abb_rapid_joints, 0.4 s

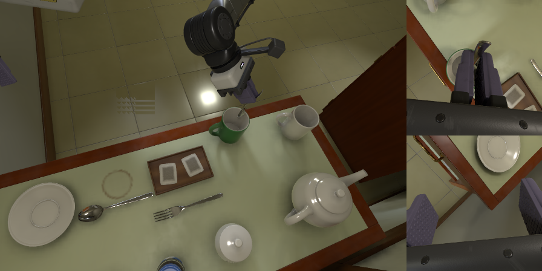R joints 145 -4 -130 118 -99 21 41, 420 107 245, 44 39 -81, 90 -10 44, 94. L joints 86 105 -83 125 -130 93 -90, 325 630 210, 21 64 -74, 95 -32 0, 7. Torso joints 240. Base. Camera 641 508 635, -42 6 -90, -9 99 10
T_ROB_R: MoveAbsJ [145.5,-4.2,-129.8,118.3,-99.3,21.3,40.8], vmax, fine, tool0;
T_ROB_R: g_MoveTo 94.0;
T_ROB_L: MoveAbsJ [86.4,105.1,-83.5,125.5,-129.6,93.0,-89.8], vmax, fine, tool0;
T_ROB_L: g_MoveTo 6.8;
Set_torso [240.0];
Set_base [0.0,0.0,0.0];

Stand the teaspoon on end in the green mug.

T_ROB_L: MoveAbsJ [81.8,104.8,-89.0,124.9,-134.4,86.3,-84.1], vmax, fine, tool0;
T_ROB_L: g_MoveTo 0.3;
Set_base [-0.1,-0.2,0.0];
